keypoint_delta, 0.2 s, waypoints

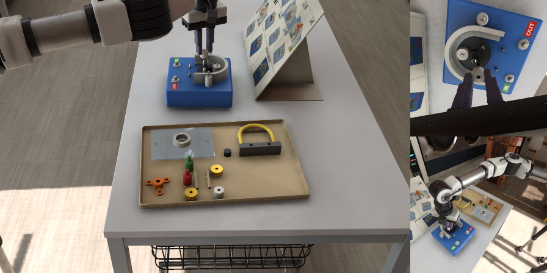R 0 624 1125, 0 100 -1, -90 0 -43, 20. Base. Camera 750, 0 64 77, 100 0 0

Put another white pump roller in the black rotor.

R501504499482500493518500510 B500500500
